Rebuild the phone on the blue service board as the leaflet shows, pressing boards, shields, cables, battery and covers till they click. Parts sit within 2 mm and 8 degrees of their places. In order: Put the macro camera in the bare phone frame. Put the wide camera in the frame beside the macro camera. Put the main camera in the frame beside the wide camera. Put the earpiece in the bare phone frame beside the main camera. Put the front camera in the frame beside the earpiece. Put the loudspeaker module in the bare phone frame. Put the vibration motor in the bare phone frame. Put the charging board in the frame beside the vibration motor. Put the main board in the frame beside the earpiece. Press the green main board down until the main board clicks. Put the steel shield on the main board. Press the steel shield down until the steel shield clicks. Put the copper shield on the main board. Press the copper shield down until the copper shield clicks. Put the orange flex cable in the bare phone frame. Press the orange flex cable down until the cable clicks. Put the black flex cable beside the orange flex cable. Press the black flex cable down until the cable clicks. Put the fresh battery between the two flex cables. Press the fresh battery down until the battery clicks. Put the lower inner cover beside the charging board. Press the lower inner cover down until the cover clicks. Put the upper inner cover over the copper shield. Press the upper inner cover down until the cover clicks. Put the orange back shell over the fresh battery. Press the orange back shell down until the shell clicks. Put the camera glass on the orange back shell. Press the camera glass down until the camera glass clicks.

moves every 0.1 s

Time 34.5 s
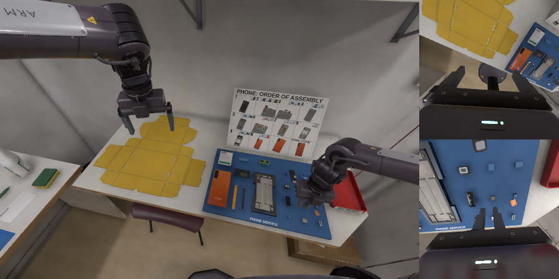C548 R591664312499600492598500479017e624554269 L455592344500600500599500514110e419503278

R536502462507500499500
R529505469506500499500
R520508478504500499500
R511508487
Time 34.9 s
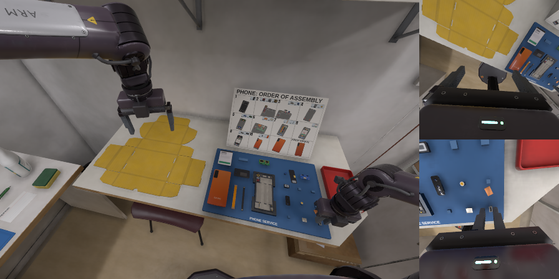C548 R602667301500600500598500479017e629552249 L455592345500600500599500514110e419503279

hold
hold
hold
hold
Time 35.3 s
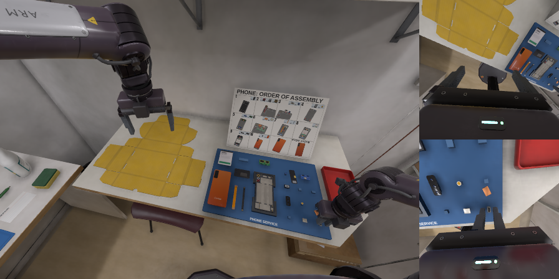C548 R603667300500600500598500479017e630552247 L455592345500600500599500514110e419503278

hold
hold
hold
hold
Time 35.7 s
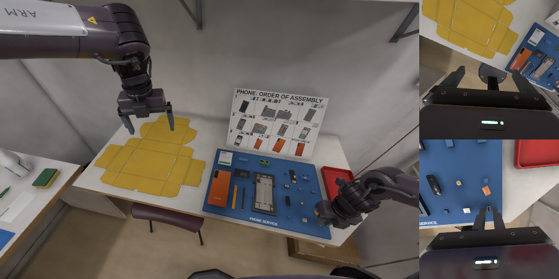C548 R603667300500600500598500479017e630552248 L455592345500600500599500514110e419503279

hold
hold
R499499499
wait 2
R499502499
R499505499
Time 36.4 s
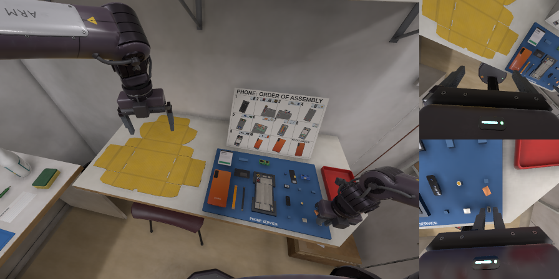C548 R603668301500600500598500479017e630552248 L455592345500600500599500514110e419503279

R499505499
R499503500501500500490
R499501499
hold
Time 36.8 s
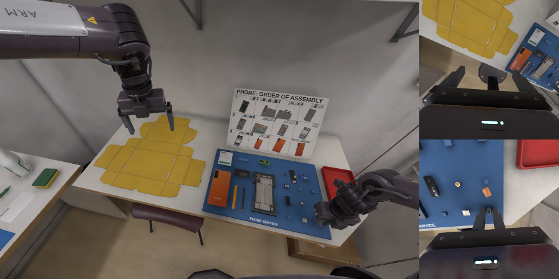C548 R603669301500600500598500479017e629552249 L455592345500600500599500514110e419503278

hold
hold
hold
R499498499
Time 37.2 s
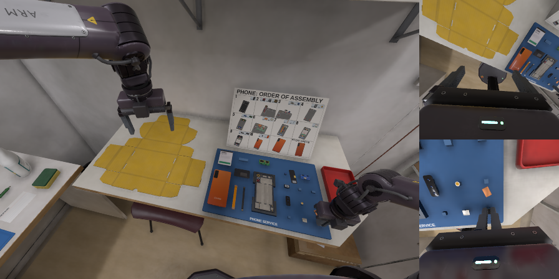C548 R603669301500600500598500479007e629552249 L455592345500600500599500514110e419503279

R499495499
R498491500500501500500
R494488505500505500500
R489487512500511500500
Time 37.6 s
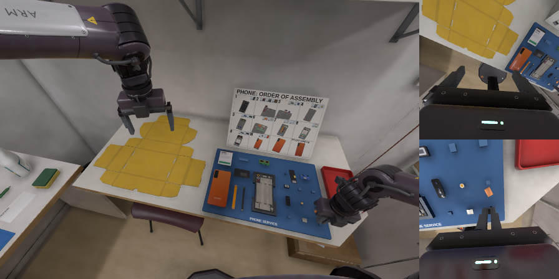C548 R601666303500600500596500474007e629552248 L455592345500600500599500514110e419503279

R481489522500520500500
R473493531500529500500
R468496538500534499500
R465498540500537499500e483504555
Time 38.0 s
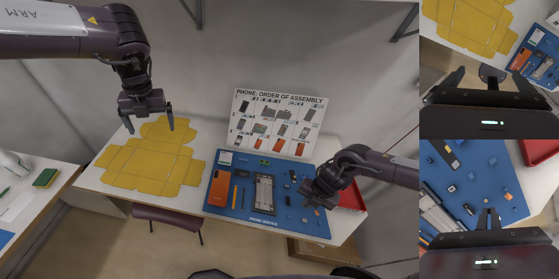C548 R589663317500600500575500434007e627554263 L455592345500600500599500514110e419503279

R464499540500539500500e478503554
R465498541500539500500e475503550
R465499540500539500500
R465499540501538500500
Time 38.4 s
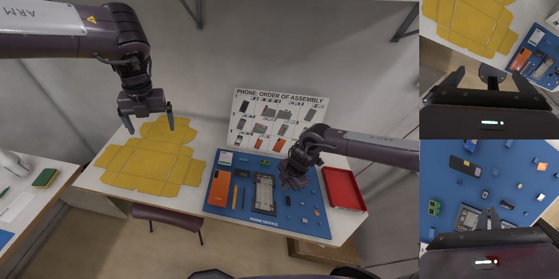C548 R574663336501600500526500403007e616555284 L455592344500600500599500514110e419503278

R467501537501536500500
R470502533500532500500
R478505524500524500500
R486507515501515500500
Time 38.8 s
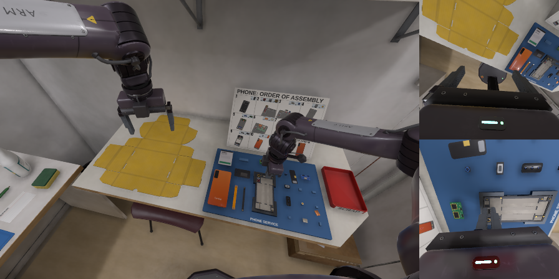C548 R563665349501600500483500401007e604560297 L456592344500600500599500514110e420503278

R494507506501508500500
R499506501
hold
hold
